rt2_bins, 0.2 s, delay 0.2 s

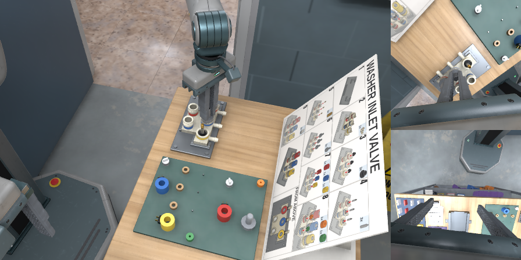R 475 -278 238, 0 0 -100, 0 100 0, 128. L 578 262 62, 0 0 -100, -45 -89 0, 13. Camera 777 -346 776, -23 59 -78, 93 36 0

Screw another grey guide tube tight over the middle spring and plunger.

0 128 128 128 128 128 128 0 128 128 128 128 128 49 255
